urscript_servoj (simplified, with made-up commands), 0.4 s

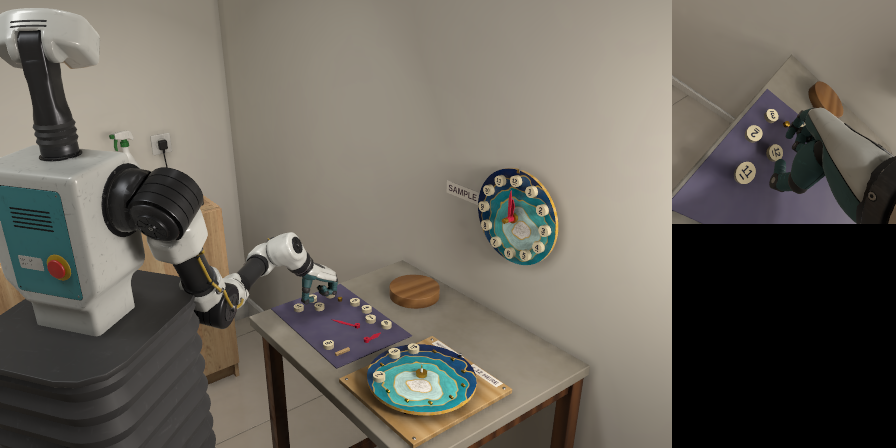R joints 24 -7 64 -32 -59 45, 571 -220 831, 0 1 -100, 83 -56 0, 22, tips 17 21 106, 17 73 108, 7 44 74, -10 40 66, -21 39 60. Torso joints 440. Base. Camera -821 -797 1729, 85 32 -41, 34 -94 -4
servoj([0.4148, -0.1301, 1.1116, -0.5535, -1.0285, 0.7822])
rq_move(198)
set_thumb([0.017, 0.021, 0.106])
set_index([0.017, 0.073, 0.108])
set_middle([0.007, 0.044, 0.074])
set_ring([-0.010, 0.040, 0.066])
set_little([-0.021, 0.039, 0.060])
set_torso([0.440])
set_base([0.000, 0.000, 0.0000])

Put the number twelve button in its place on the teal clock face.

servoj([0.4159, -0.1275, 1.0691, -0.5695, -0.9948, 0.8067])
rq_move(197)
set_thumb([0.016, 0.021, 0.107])
set_base([0.000, 0.000, 0.0001])
